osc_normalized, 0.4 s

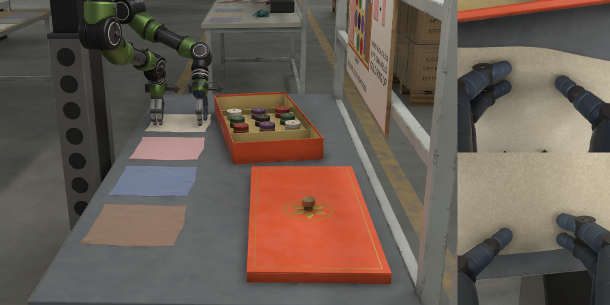R 135 78 817, 0 -1 -100, 4 -100 1, 46, tips 0 -32 145, 12 32 147, -12 32 146. L 293 82 817, 0 1 -100, 4 -100 -1, 46, tips 0 32 145, 12 -31 147, -12 -31 147. Base. Camera 672 -2089 1480, -12 93 -34, 99 12 -2

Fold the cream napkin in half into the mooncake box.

[0.001, -0.001, 0.004, 0.000, 0.000, 0.000, 0.72, 0.000, 0.122, -0.030, 0.000, -0.094, -0.019, 0.000, -0.092, -0.019, 0.000, -0.004, 0.009, 0.000, 0.000, 0.000, 0.69, 0.000, -0.108, -0.027, 0.000, 0.082, -0.019, 0.000, 0.082, -0.020, 0.000, 0.000, 0.000]
